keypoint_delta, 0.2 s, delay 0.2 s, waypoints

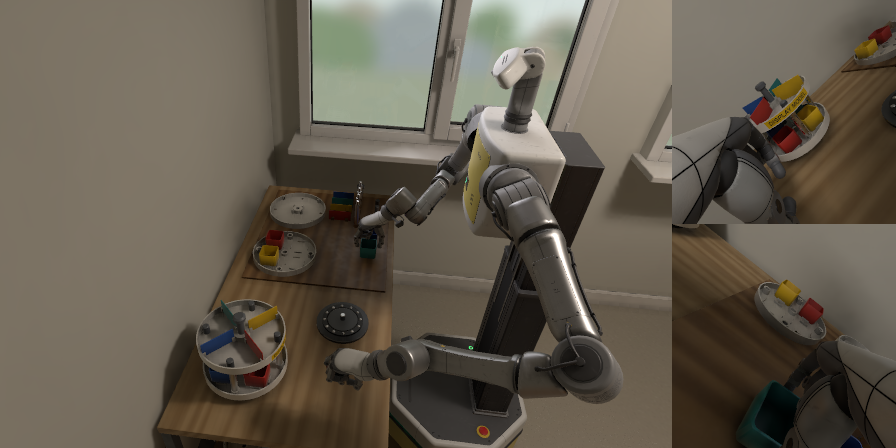R 146 1075 1325, 0 100 0, -99 0 12, 45, tips 12 8 134, 16 92 135, 7 47 80, -11 44 71. L 36 978 669, -20 98 8, 90 21 -38, 12, tips 16 -31 122, 18 -72 124, 7 -47 80, -11 -43 71. Base. Camera 1129, 1 59 80, 100 -2 0

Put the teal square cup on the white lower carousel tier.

R500502500491500501509500499t500507500i500491500m500500500r500500500 L500500500505500497497498501t500501500i499501500m500499500r500500499 B500500500
